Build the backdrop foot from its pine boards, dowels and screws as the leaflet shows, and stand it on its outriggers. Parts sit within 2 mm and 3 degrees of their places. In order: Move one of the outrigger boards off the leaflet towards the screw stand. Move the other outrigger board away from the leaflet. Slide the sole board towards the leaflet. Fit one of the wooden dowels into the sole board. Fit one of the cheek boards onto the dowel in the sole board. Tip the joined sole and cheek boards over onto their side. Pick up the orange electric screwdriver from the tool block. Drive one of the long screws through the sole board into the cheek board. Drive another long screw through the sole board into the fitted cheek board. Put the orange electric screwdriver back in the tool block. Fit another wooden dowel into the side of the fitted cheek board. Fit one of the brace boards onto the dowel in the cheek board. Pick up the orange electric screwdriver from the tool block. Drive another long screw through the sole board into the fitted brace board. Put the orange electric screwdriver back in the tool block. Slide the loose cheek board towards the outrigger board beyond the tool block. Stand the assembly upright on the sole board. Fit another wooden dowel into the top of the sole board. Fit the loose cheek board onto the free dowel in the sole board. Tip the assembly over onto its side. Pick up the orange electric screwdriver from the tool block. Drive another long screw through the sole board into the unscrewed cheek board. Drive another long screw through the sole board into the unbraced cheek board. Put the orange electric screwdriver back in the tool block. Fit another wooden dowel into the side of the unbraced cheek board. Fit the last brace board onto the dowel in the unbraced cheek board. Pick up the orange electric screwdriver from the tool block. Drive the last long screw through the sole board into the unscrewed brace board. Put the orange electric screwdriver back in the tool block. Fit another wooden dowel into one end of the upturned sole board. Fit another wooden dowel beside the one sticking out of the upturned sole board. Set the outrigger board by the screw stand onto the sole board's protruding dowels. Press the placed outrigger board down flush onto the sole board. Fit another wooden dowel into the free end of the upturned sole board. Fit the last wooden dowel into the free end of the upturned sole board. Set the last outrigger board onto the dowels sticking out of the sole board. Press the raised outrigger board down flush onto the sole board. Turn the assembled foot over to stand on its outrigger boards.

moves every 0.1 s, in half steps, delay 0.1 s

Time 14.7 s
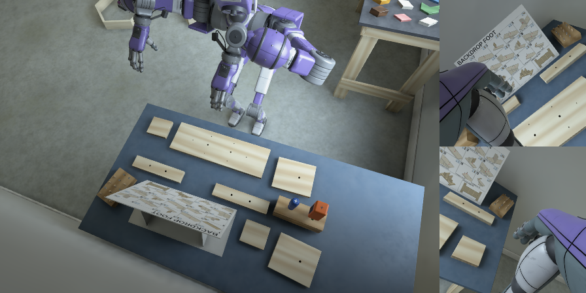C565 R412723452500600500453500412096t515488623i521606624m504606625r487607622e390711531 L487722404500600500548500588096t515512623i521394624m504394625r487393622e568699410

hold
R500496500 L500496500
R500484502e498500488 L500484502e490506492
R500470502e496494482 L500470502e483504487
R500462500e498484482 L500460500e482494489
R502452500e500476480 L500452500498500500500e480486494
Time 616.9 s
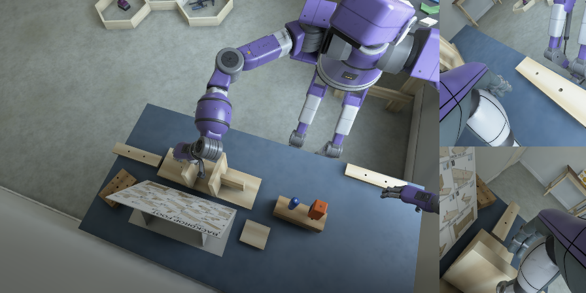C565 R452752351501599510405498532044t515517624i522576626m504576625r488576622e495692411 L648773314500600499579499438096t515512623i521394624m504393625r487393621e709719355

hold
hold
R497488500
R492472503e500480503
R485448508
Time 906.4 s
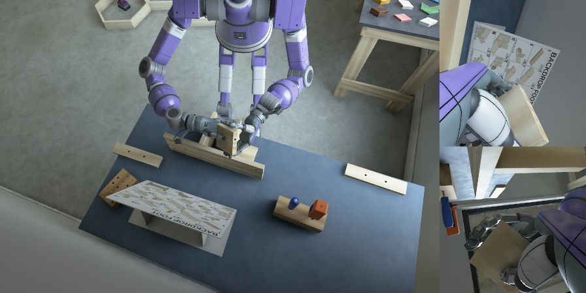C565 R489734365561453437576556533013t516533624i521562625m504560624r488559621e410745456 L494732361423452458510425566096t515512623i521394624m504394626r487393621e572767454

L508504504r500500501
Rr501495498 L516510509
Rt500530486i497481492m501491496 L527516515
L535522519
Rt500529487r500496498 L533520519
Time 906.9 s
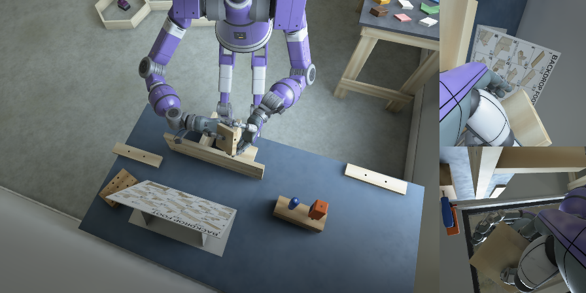C565 R489734365562453437576556533013t516533624i522562625m504560624r488559621e410745456 L499735364423452457510425566096t515512623i521394624m504394625r487393622e579766459

L521512512
L509506506
L503502501
hold
hold
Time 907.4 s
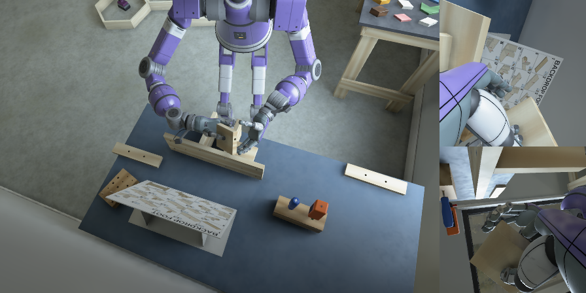C565 R489734365562453437576556533013t516533624i520562625m504560624r487558621e410745456 L503737366423452458510425566096t515512623i521394624m504394625r487393622e582766461

R491502511499500503500 L498498501497504495500t500498501i500508502m500504501r500503500
R478506525496500505500t499529487r501497499 L495492503493508486500t500492501i500514501m500509500r500509500
R460512545494498509500 L490484510487514475500t500488501i500516501m500512500r500511500
R446518562494498512500 L485480513482520466500t500487501i500512500m500511500r500511500
R439520569492498513500 L483478514478524462500i500512500m500512500r500511500
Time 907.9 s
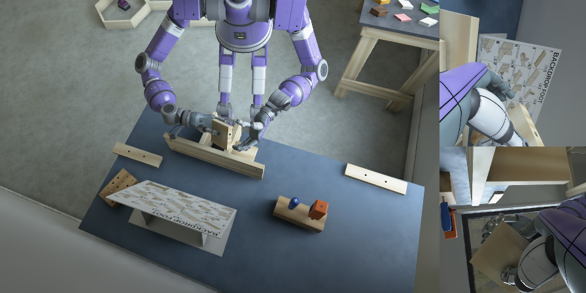C565 R483736373564455438573560532013t516533624i520562625m504560624r488559621e406744462 L501735368414461467505429571082t515504624i521409625m504404625r487403622e587762457

R436522573490498514500e448472575 L483476514478524457500i500513500m500512500r500511500e556432437
R436520573490498514500 L483476514478524457500t500497498i500512500m500512500r500511500e544430438
R435520574490498514500 L482476513478524457500t500492499i500512500m500512500r500511500e532432441
R435520574492498513500 L480480514476524458500t500490500i500512500m500512500r500512500e521436446
R437520571492498513500 L481486515476524458500t500489500i500512500m500512500r500512500e512444450
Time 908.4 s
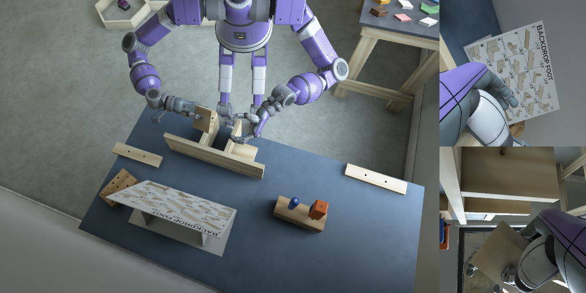C565 R466742393571459442564572527013t516533624i520562625m504560624r488559621e392735483 L495730373400494494498446584051t515491624i521428625m504423625r487421622e599745440

R436524569489496515500e479462571 L480490514478524457500t500489500i500505500m500512500r500513500e501450453
R438530565488496518500e490474570 L479492515478524457500t500489500i500505500m500510500r500512500e492454454
R439542559486498522500e497482566 L477492516478524457500t500489500m500505500r500506499
R440552551484498526500e500486553 L477494516479524459500t500489500i500502500m500503500r500504499
R440560547482496530500 L476492514476524458500t500495499i500504499m500503499
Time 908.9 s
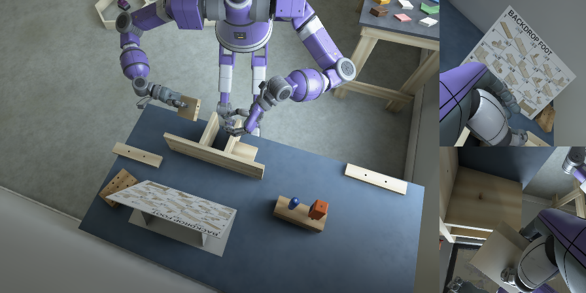C565 R449751412579467448549585520013t516533624i520562625m504560624r488559621e387725502 L490730378407535513501467594022t515475625i521439625m504437625r487437622e599731428

R441562545480496531500 L474494515476524458500t502479493i499513495m501508497r500501500
R441564545480498531500 L475496517478524457500t500497500i500499500m501500500
R449562538480498531500 L474502518478524457500t500489497i500503499m500502499
R469556514482496530500t498529487r500497499 L474520518478524457500t499508503i501492503m500496502
R493550486485496527500 L474544518479524459500t499505502
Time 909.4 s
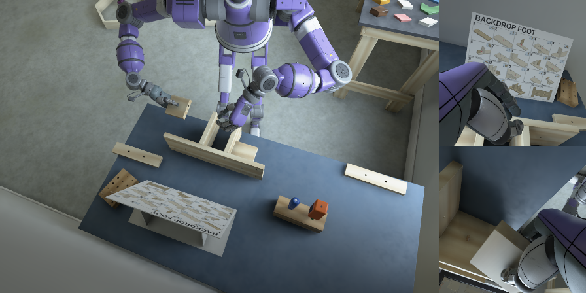C565 R434769423588483456521598504013t516533624i520562625m504561624r488559621e387722513 L484731383433572520514486598004t516461622i521444624m504441624r487438621e590721416

R519544453485498525500 L474566518477522460500
R538540432486500522500 L474580518477522460500e455500480
R544536426488500521500 L474582518478522462500e454502483
R543532429489498520500 L476580519479520463500e449508487
R533524446491500516500 L483560514485516471500e460508491
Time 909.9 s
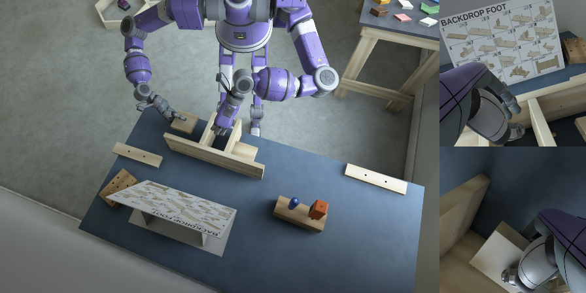C565 R442781409591496460500600491013t515534623i520562625m504561624r487560621e389731503 L478751388469594512532498595014t515468625i521439626m504439626r487438621e577720410

R522516465495500511500 L490540510490510482500e474504494
R510506483 L493518505495504493500e486502497
hold
hold
R500500500
R500500500498500501500
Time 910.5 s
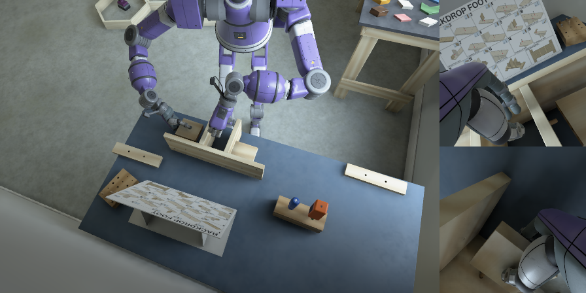C565 R446784402592501460494599488013t515533623i520562625m504561624r487560621e392737496 L476759389480598508538500593014t515468625i521439626m504439626r487438621e571721408

R501500497 L500508500
R499500496m501490495 L500520500
R500500493 L500536500
R499500488 L498548501
R501500484 L498556501
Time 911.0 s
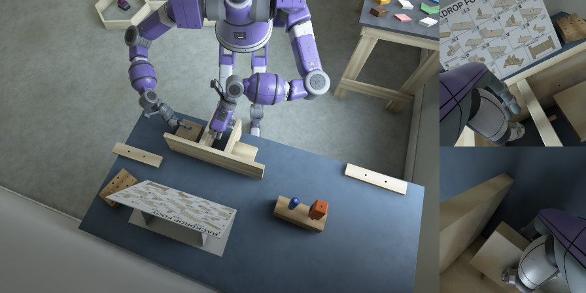C565 R446784401592501460493599487013t515533624i520562625m505561624r487560621e393738496 L476765389480598508538500593014t515468625i521439626m504439626r487438621e571724409

R501500484t500530486 L498560501
R503498486 L498554501e497522509
R502500489 L497548502
R500500490 L492538503500500500500
R502500492 L491528504
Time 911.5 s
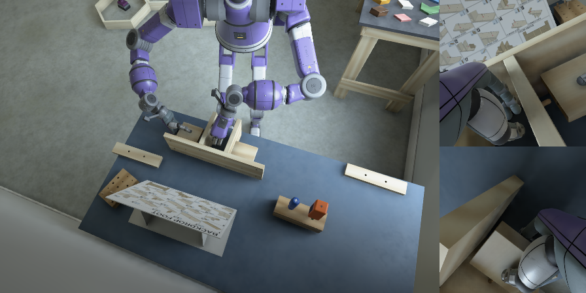C565 R446784397592501460493599487013t515533623i520562625m505561624r487560621e394740492 L475779390480598508538500593014t515468625i521439626m504439626r487438621e571731412

L494516502
R502500499 L497508502
L498504501
hold
hold
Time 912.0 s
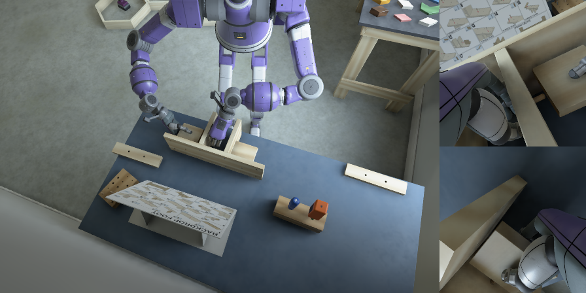C565 R447784396592501460493599487013t515533623i520562625m505561624r487560621e394740491 L474783390480598508538500593014t515468625i521439626m504439626r487438621e569734414

hold
R499500498502500499500
R498500497504500499500
R497500495506498498500
R497500495505498497500
R498498494505498497500
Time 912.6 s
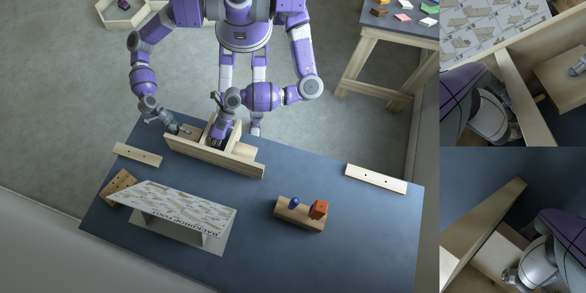C565 R446784395592501461495599490013t515533623i520562625m505561624r487560621e394740490 L474783390480598508538500593014t515468625i521439626m504439626r487438621e569734414

hold
R499500498502498499500
hold
hold
hold
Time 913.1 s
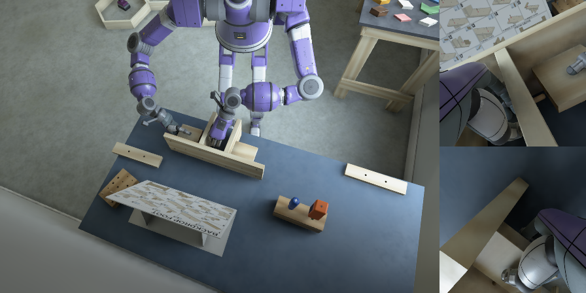C565 R446784395593501462496600492013t515533623i520562625m505561624r487560621e395741488 L474783390480598508538500593014t515468625i521439626m504439626r487438621e569733414

R502500499t501530487i500480492m500489495r501495498
R503500498 L498500501
R508500497
R509500496 L498500501
R511500495i498482493r500496499 L498500501
R511500495
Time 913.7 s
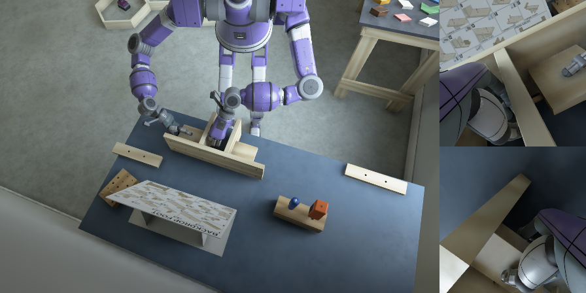C565 R447784394593501462496600492013t515533624i523561625m504560624r488560621e395742488 L474783390480598508538500593014t515468625i521438626m504439626r487438621e569734414

R509500496t501529487i498483493m500490495 L498500501
R509500496
Rt501528488
Rt502529488i498483493r501495498 Li500501499
Rt502531487i498482493
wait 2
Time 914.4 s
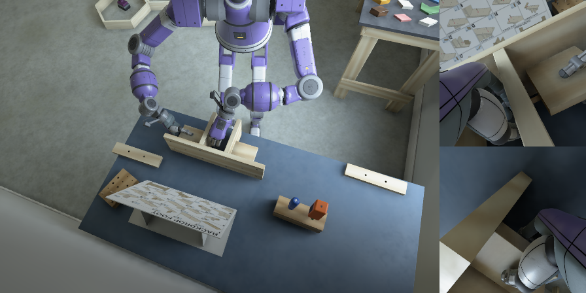C565 R448784393593501462496600492013t515533624i522561625m504560624r488559621e396742487 L474783390481598508538500593014t515468625i521439625m504439626r487438621e569734414

R509500499 L497500502
R512500496
R517500496
R518500495 L497500502
R523500494 L494500502i500500501
R524500493r500497499 L492500503
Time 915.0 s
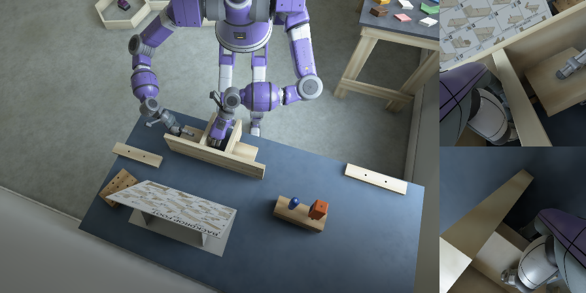C565 R450784393592501462496600492013t515533624i522561625m504560624r488559621e396743486 L473783390481598508537500593014t515468625i520440625m504439626r487438621e568734414

R524500493 L492500506i501499501
R526500492 L490500507
R525500495t504533484m501492497r501496499 L488500508i502497501
R524500496
Rt504534483i498482492 L487500509
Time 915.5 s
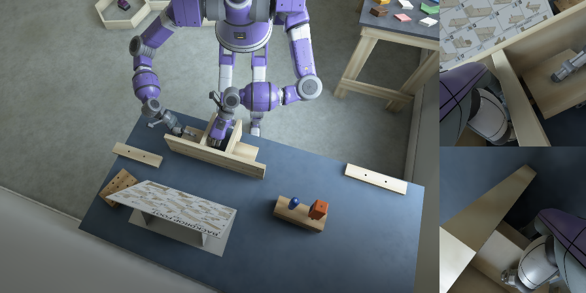C565 R451784392592501462496600492013t515532624i522561625m504560623r488559621e397743486 L474783390481598507536500593013t515468625i520440625m504439626r487438621e568734413

Rt504536482i498480491 L487500509501504502500i502496501
Rt505538481i499479491m500491497r500495498 Li503496501
Rt506541478i500477490m500489496
Rt506541477 Li503496501
Rt505540478 Li503496501
R519500496t505538480i498479491m500490496 Li504496501
R521500495t505537481m500491496
R524500496t504536482i499480491 Li504495501
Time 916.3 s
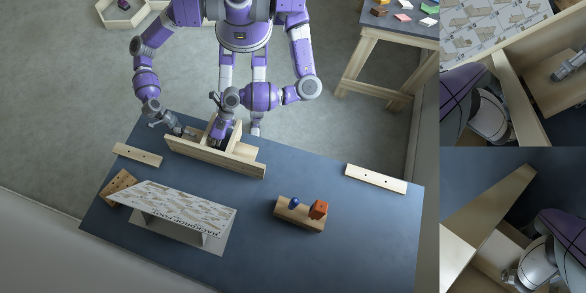C565 R451784392592501462495600492012t516533623i521561625m504560624r487559621e397743485 L474783390482598507536500593014t515468625i521440625m504439626r487438621e568734413

R528500495t504535483i499481492m500491497r501496499 L485500510
R533500492 L484500511
R533500492 Li503495502
R531500493
R527498493
